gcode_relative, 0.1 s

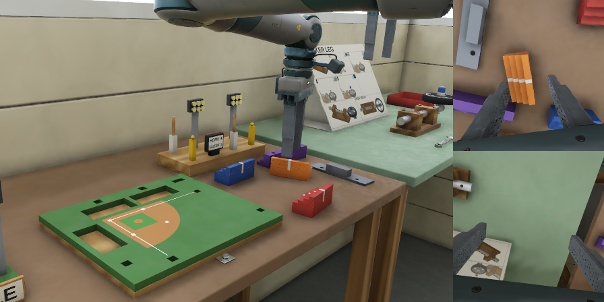R 472 -502 266, 0 0 -100, 0 100 0, 128. L 484 -74 73, 0 0 -100, -26 97 0, 60. Base. Camera -19 803 367, 59 -75 -29, -78 -63 4

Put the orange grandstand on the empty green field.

T2 G91 G1 X0.5 Y-2.4 Z-1.6
